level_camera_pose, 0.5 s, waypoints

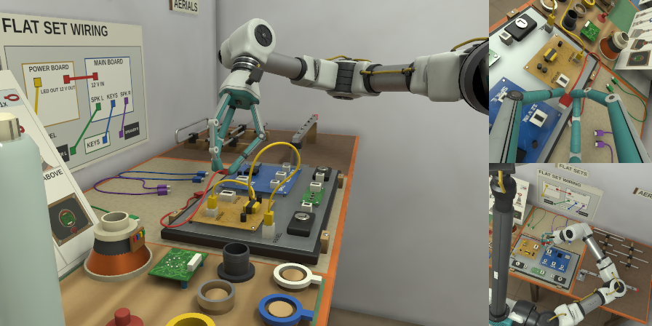R -41 224 709, -21 80 -56, -97 -9 23, 11, tips 0 -18 198, 6 2 199, 4 11 198. Base. Camera 1042, 0 29 96, 100 -1 0
R490556427479580444403491523011t500500500i500500500m500500500 B500500500

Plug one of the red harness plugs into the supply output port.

R490563432488596473403494522000t500513501i500502500m505490496
